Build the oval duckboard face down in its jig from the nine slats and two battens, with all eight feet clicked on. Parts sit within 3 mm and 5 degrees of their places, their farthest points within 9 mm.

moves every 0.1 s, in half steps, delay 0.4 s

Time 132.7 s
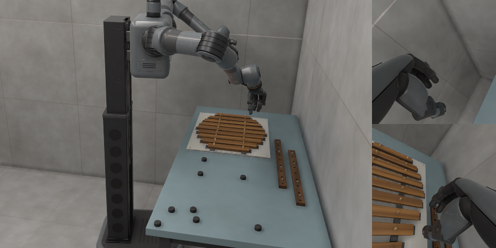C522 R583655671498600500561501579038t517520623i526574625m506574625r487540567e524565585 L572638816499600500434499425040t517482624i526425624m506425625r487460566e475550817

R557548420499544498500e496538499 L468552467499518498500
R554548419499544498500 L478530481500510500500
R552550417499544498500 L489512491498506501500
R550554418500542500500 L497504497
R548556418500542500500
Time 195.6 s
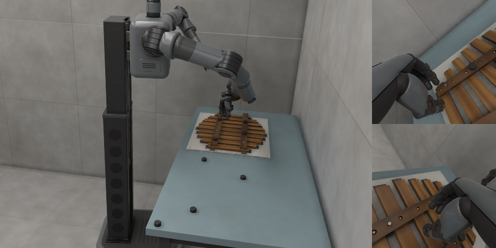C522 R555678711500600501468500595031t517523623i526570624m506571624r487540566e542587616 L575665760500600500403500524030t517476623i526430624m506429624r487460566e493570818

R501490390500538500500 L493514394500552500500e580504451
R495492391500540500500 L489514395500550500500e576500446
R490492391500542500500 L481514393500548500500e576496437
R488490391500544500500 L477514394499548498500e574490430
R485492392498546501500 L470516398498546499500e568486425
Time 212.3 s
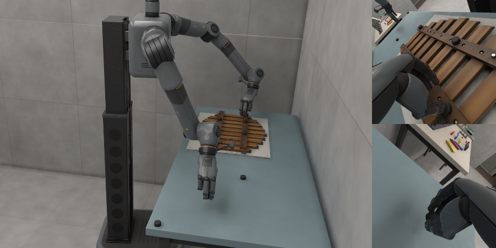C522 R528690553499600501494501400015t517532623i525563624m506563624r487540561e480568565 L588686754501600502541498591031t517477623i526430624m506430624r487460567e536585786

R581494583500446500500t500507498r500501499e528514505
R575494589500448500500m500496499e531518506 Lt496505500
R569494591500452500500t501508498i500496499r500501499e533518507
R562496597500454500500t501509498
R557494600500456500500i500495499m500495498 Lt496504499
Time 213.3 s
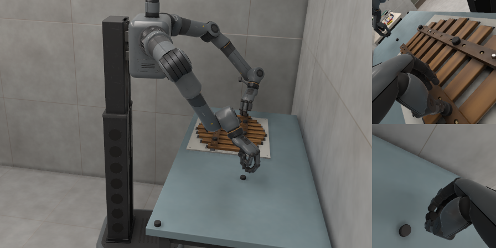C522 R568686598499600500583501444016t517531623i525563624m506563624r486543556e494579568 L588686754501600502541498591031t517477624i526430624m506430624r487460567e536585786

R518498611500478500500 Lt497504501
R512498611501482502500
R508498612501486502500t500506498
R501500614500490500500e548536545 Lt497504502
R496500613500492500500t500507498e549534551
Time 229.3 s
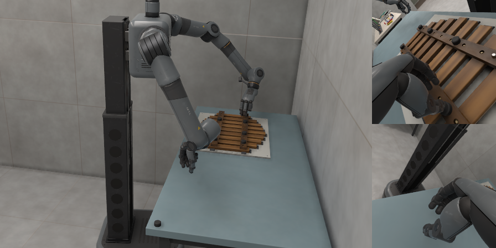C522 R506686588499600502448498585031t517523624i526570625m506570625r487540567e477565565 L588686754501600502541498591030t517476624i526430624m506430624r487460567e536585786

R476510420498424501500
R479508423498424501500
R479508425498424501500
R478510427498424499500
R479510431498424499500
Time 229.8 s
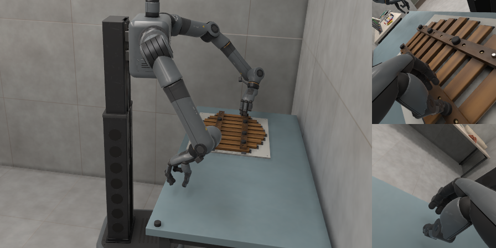C522 R496688563499600502405499531031t517523624i526570625m506570625r487540567e478567565 L588686754501600502541498591030t517477623i526430624m506430624r487460567e536585786

R481508433500424500500
R483508432500426500500 Lt498503501
R484510436499426498500
R484510444499430498500
R488510456499442498500
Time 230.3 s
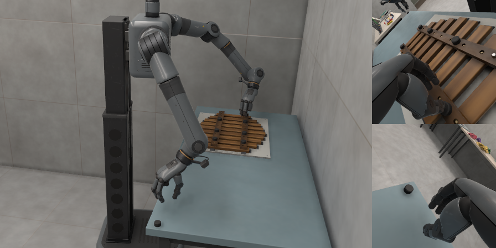C522 R488690541499600501408499461031t517523624i526570625m506570625r487540567e476564565 L588686754501600502541498591031t517477623i526430624m506430624r487460567e536585786

R496514472499460498500
R503512489500478500500
R504506499
hold
Lt497502501
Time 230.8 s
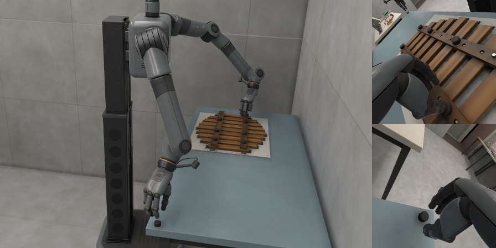C522 R482692524499600501449500414031t517523624i526570625m506570625r487540567e473561566 L588686754501600502541498591031t517477623i526430624m506430624r487460567e536585786

hold
hold
hold
R507496504
hold
hold
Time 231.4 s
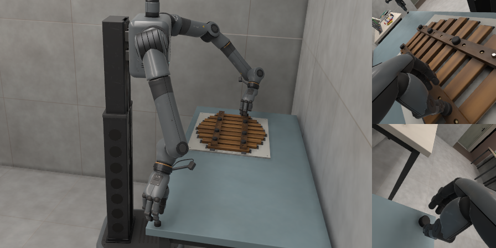C522 R481693522499600501458501409031t517523624i526570625m506570625r487540567e473562566 L588686754501600502541498591030t517477624i526430624m506430624r487460567e536585786

hold
R502510501
R502520501
R502524501
R504524501t500504500i500497500m500497500 Lt498503500
R505522503t500506500i499495500m500494500
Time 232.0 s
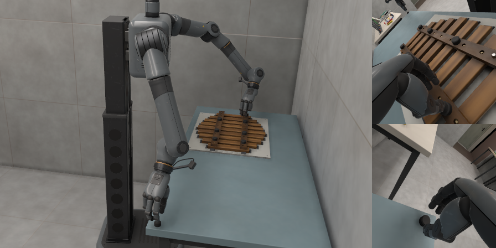C522 R482693522499600501458501409031t517523624i526570625m506570625r487540567e473562566 L588686754501600502541498591030t517476624i526430624m506430624r487460567e536585786

R504514501i499495500e512516499
R504506501t500505500i499495500m500495500
Rt500503499i500498499m500498499
Rt501508498i500495499m500496498r500500498
R505498503t501512496i500494498m500494497r500500497
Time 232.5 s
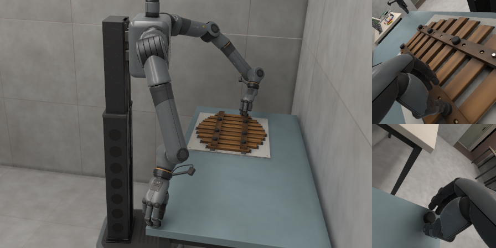C522 R481699522499600501458501409026t517526624i525568625m506568625r487540567e474568565 L588686754501600502541498591031t517477623i526430624m506430624r487460567e536585786

R505486503t501511497m500495498 Lt497503501
R507472509498502501500r500500497
R515458531498510501500r500500497
R523452560500520500500
R530464585500528500500r500500497
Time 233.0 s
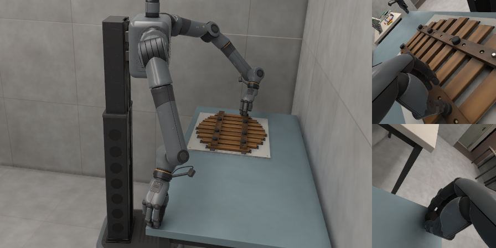C522 R481700522499600501458501409016t517531623i525564624m506563624r487540565e475568565 L588686754501600502541498591031t517477623i526430624m506430624r487460567e536585786

R534482601500532500500
R538490606501534502500
R538494608501536502500t501509498m500496499r500501497
R538494606501536502500
R536494608502536501500
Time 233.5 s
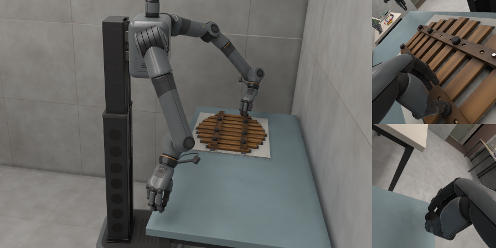C522 R485690533500600500446500416016t517531623i525564624m506563624r487540561e473559566 L588686754501600502541498591031t517477623i526430624m506430624r487460567e536585786

R538494606502534499500t501508498r500501499
R536496606500534500500i500496499m500497499
R535496604501534502500t501507498r500501499 Lt498503501
R537494604501536502500
R538494606501536502500t501506498
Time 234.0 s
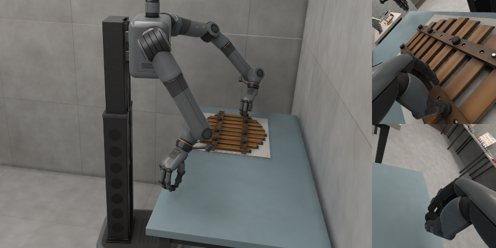C522 R494688562499600500421500438016t516531623i525564624m506563624r487541557e477563566 L588686754501600502541498591030t517477623i526430624m506430624r487460567e536585786

R538496606500534500500m500498499e540536503
R535496604500534500500
R538494606500536500500t501508498m500497499
R536496606502536501500t501509498i500495499m500496499
R536496606502534501500t502510498
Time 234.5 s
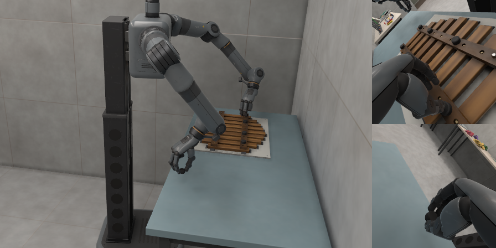C522 R502686590499600500406499467016t516531623i525564624m506563624r486543556e484573566 L588686754501600502541498591031t517477624i526430624m506430624r487460567e536585786

R538496606500534500500i500494499
R538496606500536500500t501509498
R538496606500536500500t501507498
R538496606500536500500t501506499i500496499m500497499
R536496606502536499500t501505499m500498499
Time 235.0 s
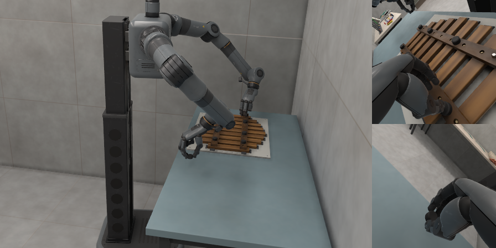C522 R510684619499600500400499499016t517531623i525564625m506563624r486543556e496585569 L588686754501600502541498591031t517477624i526430624m506430624r487460567e536585786

R535496604502534499500t501504499i500497499r500500501
R535496604500534500500t500504499m500499500r500500502
R537496604500534500500i500498499
R537498604502534499500t500504499r500499502
R535498604502536499500r500499502
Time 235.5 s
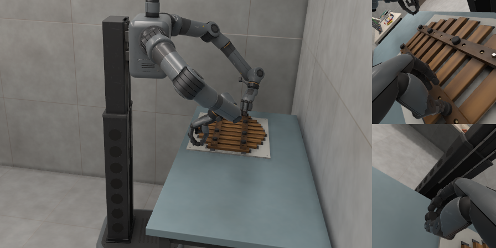C522 R519683647499600500405499533016t517530623i525564625m506563624r486543556e506597577 L588686754501600502541498591030t517477624i526430624m506430624r487460567e536585786

R535496604500536500500i500497499m500498499
R537498604500534500500t501505499
R538498606502534499500t501506499i500496499m500497499
R535498604502536499500r500500499
R538498606499536498500t501507498r500501498
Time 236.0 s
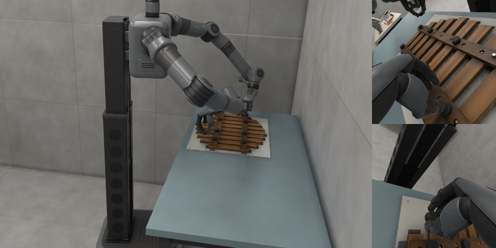C522 R528681676499600500421499562017t517530623i525564624m506563625r487542559e516608590 L588686754501600502541498591030t517477624i526430624m506430624r487460567e536585786

R537498604499534498500t501506498
R538498606502536499500
R537500604502536499500t501505499
R537500604499536498500t501506499
R537500604499534498500t501507499i500495499m500497499
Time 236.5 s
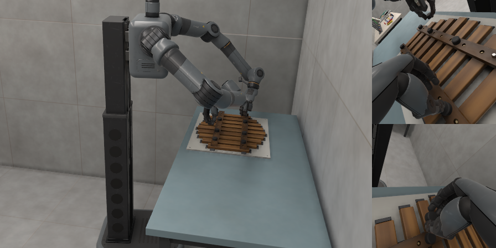C522 R536680704499600499446500584017t517530624i525564624m506563625r487542559e526614606 L588686754501600502541498591030t517477624i526430624m506430624r487460567e536585786

R538500606499534498500t501508498r500500499
R537502604499536498500t501507498
R537504604501536498500t501506498i500496499
R537508602501534498500t500505499m500498499
R534520592500532500500r500500501
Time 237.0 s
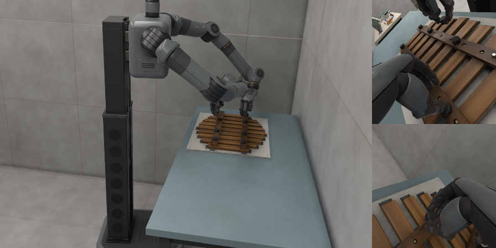C522 R544679733499600499476500597016t517530623i525564624m506563625r486543558e532616628 L588686754501600502541498591030t517477624i526430624m506430624r487460567e536585786

R530534579500526500500e488480591
R522540548501516498500t501506499i500497499e492480562
R516534519501508496500e494490531
R511522503e497498511
Rt501505499r500499501 Lt497504500
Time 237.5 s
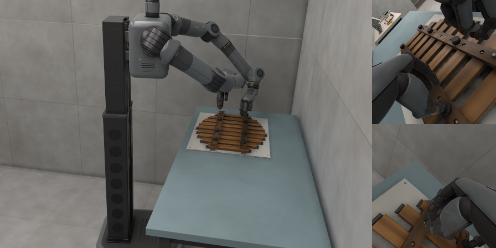C522 R552680761499600499508501600017t516530623i525564624m506562625r486543557e533613654 L588686754501600502541498591030t517477624i526430624m506430624r487460567e536585786

R506506500t501504499r500499502 Lt497504500
hold
Rm500499500
R508510500
R510514497
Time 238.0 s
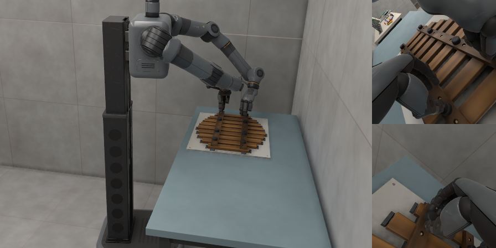C522 R555686767500600500516500599017t517530624i525564624m506563624r487542558e531610664 L588686754501600502541498591031t517477624i526430624m506430624r487460567e536585786

R508516500e500498506 Lt498503501
R507514502e500494508
R506512500
R504512501t500504499i500498500
Rt500501500i500499500m500499500
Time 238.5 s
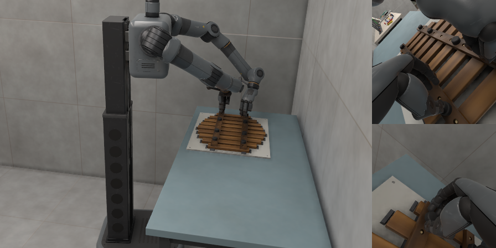C522 R555687767500600500516500599017t517530624i525564624m506563625r487542560e530611664 L588687754501600502541498591031t517477623i526430624m506430624r487460567e536585786

R504506501t500499500i500501500m500501500 Lt498503502
R506504500t500498500m500502500
R504500501t500498500i500502500m500503500
R504488501t500497500i500503500m500503500
R505480505t500495500i501505500m500506500r500500501
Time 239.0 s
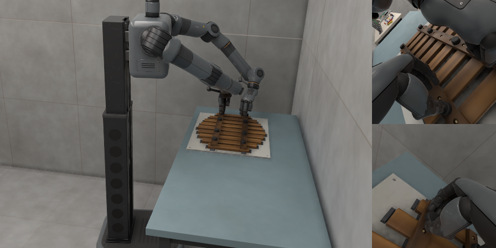C522 R556690767500600500516500599017t517530624i525564625m506563625r487542560e530611665 L588687754501600502541498591031t517477623i526430624m506430624r487460567e536585786

R509484516r500499504
R510494528r500499505
R509500533499500502500r500499505
R508504529
R507504519r500500502 Lt497503500
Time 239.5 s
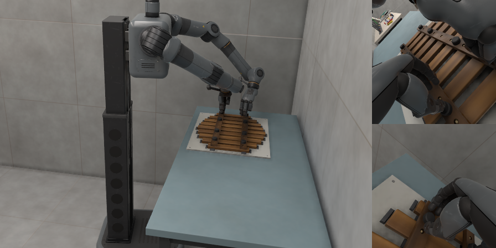C522 R556687767501600500516500599025t517526624i525568625m506567625r487542560e531609664 L588686754501600502541498591030t517476624i526430624m506430624r487460567e536585786

R506506507
Lt498504500
hold
hold
hold
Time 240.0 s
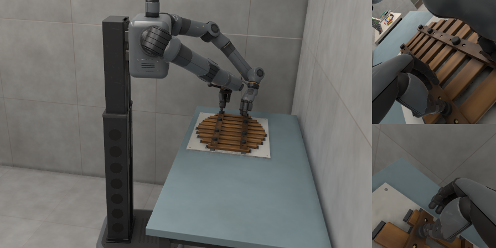C522 R557686773500600499516501599031t516523624i526570625m506571625r487540566e527609673 L588686754501600502541498591030t517476624i526430624m506430624r487460567e536585786

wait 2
R504506501
hold
R504506501
hold
Lt497504500
R506504500
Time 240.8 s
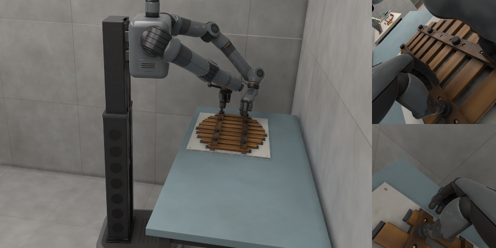C522 R557686773500600500516500599031t516523624i526570625m506571625r487540566e527609673 L588686754501600502541498591031t517477623i526430624m506430624r487460567e536585786

R506492500 L499520502496502501500
R504478501t501499500e521480486 L500514500500500500500
R501462481500496500500e543470459 L502508499t498503501
R497452451500492500500t500498500i500502500m500502500e554468427 L502502501
R489454424501488502500t500493500i501508500m500507500e552470403 L501498502
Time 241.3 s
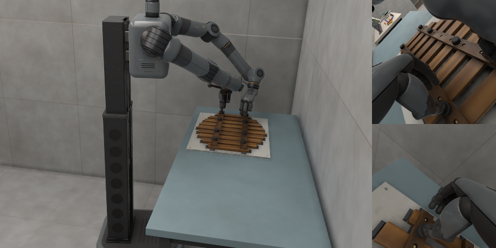C522 R557686773500600499516501599031t517523624i526570625m506571625r487540566e527609673 L588687754501600502541498591031t517477623i526430624m506430624r487460567e536585786

R485462409501486502500t500488500i501513500m500513500 L500494500t499502501
R483468401501486502500t500487500i501512500m500512500 L498482499
R482470399500486500500t500491500 L490474501t502498500
R482474399500488500500 L463476508t502497499
R484478399499490502500 L429482514498500501500
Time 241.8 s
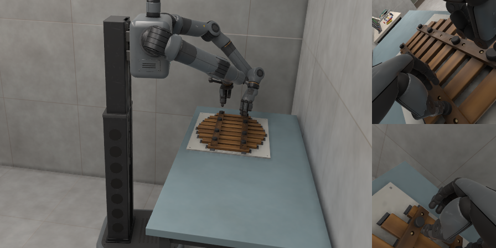C522 R556677764500600499511501599035t517521624i526573625m506573625r487540566e538601658 L589686754501600502541497591033t515479624i526430624m506430624r487460567e535584787

R486480396499492502500 L408490519t501499500
R486482398498494501500 L398498520496500501500
R488484397498496501500 L400504520
R489486395 L411510516499500502500
R491488393500498500500 L441516510
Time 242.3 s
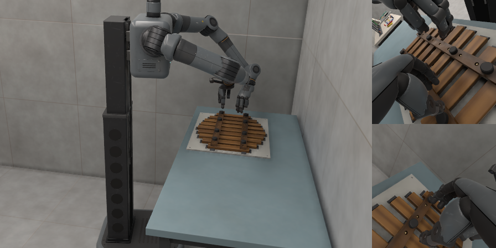C522 R552670739500600500500500600059t517509624i527584625m506585625r487540566e543596629 L583682755501600502541498591031t516478624i526429624m506430624r487460567e531576794

R491490394 L468522505
R493490394 L488524501
R493490394499498502500 L498524501
R491490399 L502522499
R489492410498498501500 L498524501
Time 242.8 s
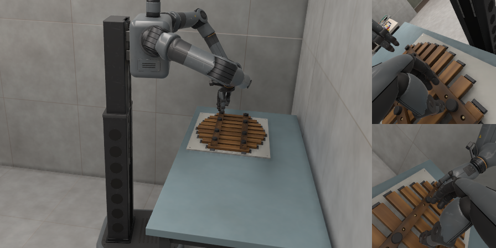C522 R549665708500600500496500600060t517508624i527584625m506585625r487540566e535591602 L557683760501600500541500591031t517477624i526429624m506430624r487460567e518571806

R494494435 L499524502
R501498460 Lt498498500
R505502482 L499524504
hold
Lt498498500
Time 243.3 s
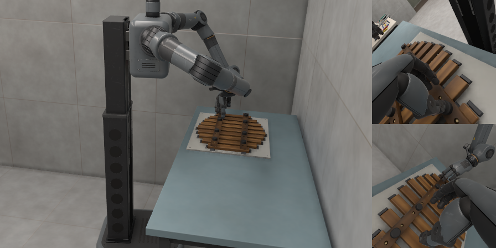C522 R546661680500600500495500600060t517508624i527584625m506585625r487540566e518585581 L555686760501600501541499591032t518478624i526429624m506430624r487460567e519573806

hold
hold
L500522500495502504500
R505500503
R505498503
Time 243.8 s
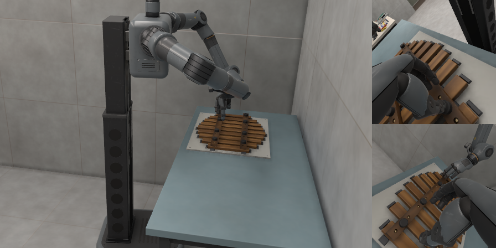C522 R545661675500600500495500600060t517508624i527584625m506585625r487540566e514583578 L555687760502600502541497591031t517477623i526429624m506430624r487460567e519573806

L499522502t497498500
Lt497498501
hold
Lt497498501
L500514500
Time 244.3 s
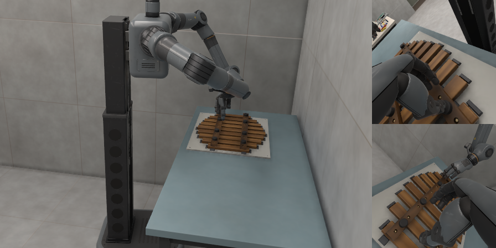C522 R545661675500600500495500600060t517508624i527584625m506585625r487540566e514583578 L555687760501600502541498591031t518477623i526429624m506430624r487460567e519573806

L500494500498500501500
L502470506500500500500t497498500
L500446515t500500499
L494432522496500501500t502505499i500496500m500496500
L491424534t502511499i501491500m500490500e451468526
L493426541t501515500i501486500m500486500e449472525
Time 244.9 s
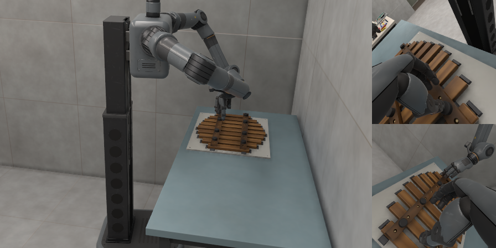C522 R546661675500600500495500600060t517508624i527584625m506585625r487540566e514583578 L555685760501600503541497591030t515476624i526429624m506430624r487460567e518572806

L494438545499500502500
L496452538
L497470526499500502500
L498484515
hold
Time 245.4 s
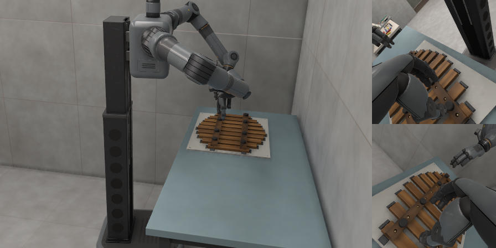C522 R546660675500600500495500600060t517508624i527584625m506585625r487540566e514583578 L554666769502600501541498591052t516487623i527419625m506419624r487460567e507563812

hold
hold
hold
L500500500
hold
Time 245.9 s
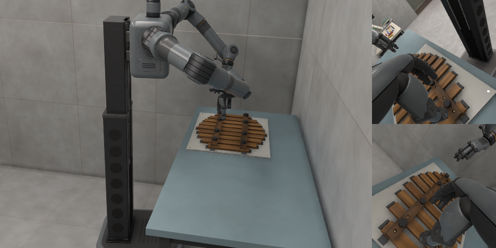C522 R546661675500600500495500600060t517508624i527584625m506585625r487540566e514583578 L553660774500600500541500591059t516491623i527415624m506415624r487460567e502559814

hold
hold
hold
hold
hold
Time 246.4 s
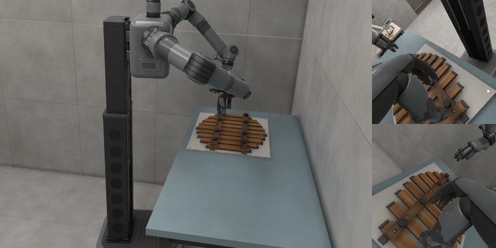C522 R546661675500600500495500600060t517508624i527584625m506585625r487540566e514583578 L553660774500600500541500591059t516491623i527415624m506415624r487460567e502559814

hold
hold
hold
hold
hold
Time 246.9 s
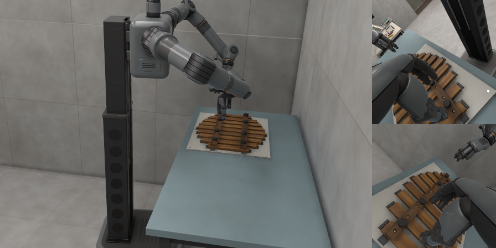C522 R546661675500600500495500600060t517508624i527584625m506585625r487540566e514583578 L553660774500600500541500591059t516491623i527415624m506415624r487460567e502559814

done
